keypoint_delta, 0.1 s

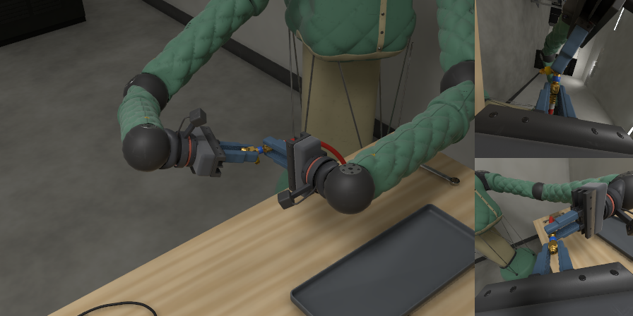R -11 675 916, 90 32 30, 32 -1 -95, 15. L 32 674 930, -62 10 78, -5 -99 9, 15. Camera 1663, -3 60 80, 100 5 0

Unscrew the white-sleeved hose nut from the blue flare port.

R499500499504499487495500516 L500501500500488501500512499
